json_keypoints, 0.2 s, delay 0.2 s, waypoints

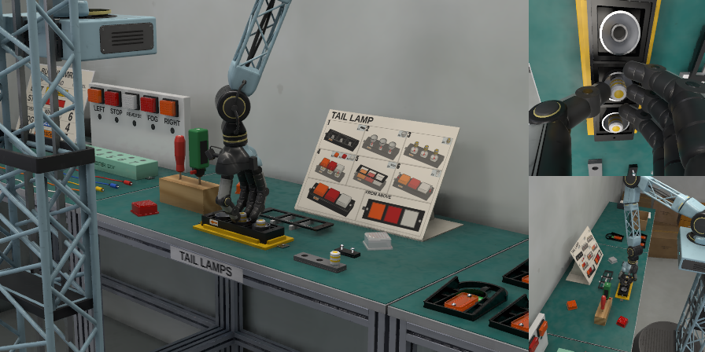R 449 -93 62, 9 0 -100, 100 -1 9, 17, tips 0 -19 175, 30 16 177, 0 21 178, -30 14 177. Camera -1049 -1587 669, 71 67 -24, 69 -73 0
{"arm": {"points": [437.5, -93.6, 181.8, 430.1, -93.0, 60.6, 467.3, -93.4, 64.1], "thumb": [0.0, -19.2, 174.8], "index": [30.3, 15.9, 176.6], "middle": [0.0, 21.4, 178.1], "ring": [-30.3, 14.2, 176.8]}}

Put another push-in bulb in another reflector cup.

{"arm": {"points": [437.4, -93.5, 181.9, 429.9, -92.9, 60.7, 467.4, -93.3, 64.2], "thumb": [0.0, -20.2, 174.8], "index": [30.3, 16.1, 176.7], "middle": [0.0, 22.4, 178.1], "ring": [-30.3, 14.4, 176.9]}}
